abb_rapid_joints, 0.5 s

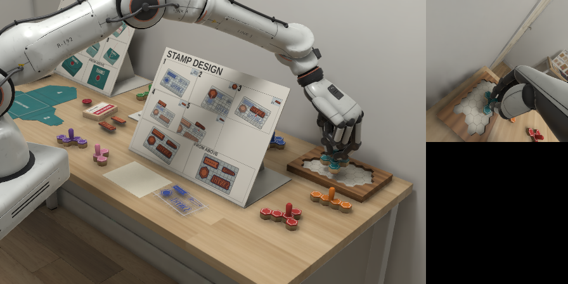R joints 47 60 55 -53 57 63, 547 -652 82, 3 3 -100, -23 -97 -3, 6, tips 22 53 177, 34 81 178, 9 79 178, -14 58 86, -31 57 78. Torso joints 595. Base. Camera -855 -790 802, 84 28 -46, 32 -95 2
MoveAbsJ [47.0,60.1,55.1,-53.4,57.3,63.0], vmax, fine, tool0;
g_MoveTo 5.7;
Set_thumb [21.8,53.0,176.7];
Set_index [33.6,80.9,177.7];
Set_middle [8.7,79.1,177.7];
Set_ring [-14.0,58.0,86.1];
Set_little [-30.7,57.3,78.1];
Set_torso [595.0];
Set_base [0.0,0.0,0.0];

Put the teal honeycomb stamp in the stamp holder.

MoveAbsJ [46.5,62.8,51.2,-54.3,61.4,61.8], vmax, fine, tool0;
g_MoveTo 2.9;
Set_thumb [22.3,55.0,176.3];
Set_index [32.8,78.8,177.8];
Set_middle [8.7,79.1,177.4];
Set_ring [-14.1,58.2,85.7];
Set_little [-30.2,57.2,78.1];
